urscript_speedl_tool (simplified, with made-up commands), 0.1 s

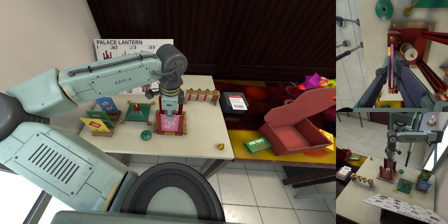R 8 412 306, 0 100 0, 6 0 100, 3. Base. Camera 547, 0 78 63, 100 0 0

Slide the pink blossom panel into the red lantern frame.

speedl(in_tool([0.000, 0.000, 0.000, -0.01, -0.03, 0.00]), a=5)
rq_move(224)
set_base([0.000, 0.000, 0.00])
